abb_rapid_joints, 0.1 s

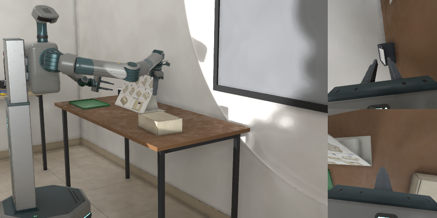R joints 79 20 -67 68 81 -95 45, 741 -93 163, 0 21 -98, 1 -98 -21, 0. L joints 80 80 -119 92 -45 -31 52, 683 664 101, 95 16 -27, -26 -5 -96, 37. Torso joints 662. Base. Camera -348 -2628 652, 41 89 -21, 91 -42 0
T_ROB_R: MoveAbsJ [78.9,19.7,-66.9,67.9,81.2,-94.8,44.7], vmax, fine, tool0;
T_ROB_R: g_MoveTo 0.0;
T_ROB_L: MoveAbsJ [80.2,79.6,-118.8,92.3,-44.8,-31.2,52.0], vmax, fine, tool0;
T_ROB_L: g_MoveTo 36.6;
Set_torso [661.8];
Set_base [0.0,0.0,0.0];

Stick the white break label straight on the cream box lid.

T_ROB_R: MoveAbsJ [78.9,19.6,-66.9,67.7,81.2,-94.8,44.6], vmax, fine, tool0;
T_ROB_L: MoveAbsJ [78.3,74.5,-117.4,84.7,-45.3,-29.9,55.7], vmax, fine, tool0;
Set_base [-0.1,0.1,0.0];
